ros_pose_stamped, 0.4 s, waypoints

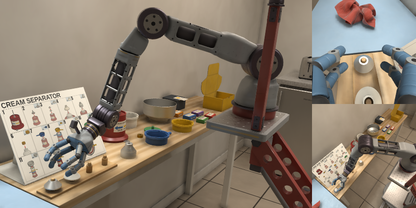R 635 540 91, 9 85 -52, 99 -11 1, 68, tips 18 -42 147, 18 42 147, -18 41 147, -18 -42 147. Base. Camera -212 1382 624, 49 -84 -25, -85 -52 8
pose: {position: {x: 0.6353, y: 0.5397, z: 0.0909}, orientation: {x: -0.648, y: -0.585, z: -0.365, w: 0.325}}
gripper: {position: 0.0678}
thumb: {thumb_x: 0.0184, thumb_y: -0.0420, thumb_z: 0.1470}
index: {index_x: 0.0184, index_y: 0.0418, index_z: 0.1468}
middle: {middle_x: -0.0184, middle_y: 0.0415, middle_z: 0.1466}
ring: {ring_x: -0.0184, ring_y: -0.0417, ring_z: 0.1466}
base: {forward: 0.0000, left: 0.0000, turn_left: 0.000}

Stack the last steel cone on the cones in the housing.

pose: {position: {x: 0.6369, y: 0.5660, z: 0.0424}, orientation: {x: -0.648, y: -0.585, z: -0.365, w: 0.325}}
thumb: {thumb_x: 0.0184, thumb_y: -0.0422, thumb_z: 0.1470}
index: {index_x: 0.0184, index_y: 0.0417, index_z: 0.1468}
middle: {middle_x: -0.0184, middle_y: 0.0418, middle_z: 0.1466}
ring: {ring_x: -0.0184, ring_y: -0.0425, ring_z: 0.1466}
base: {forward: 0.0000, left: -0.0001, turn_left: 0.000}
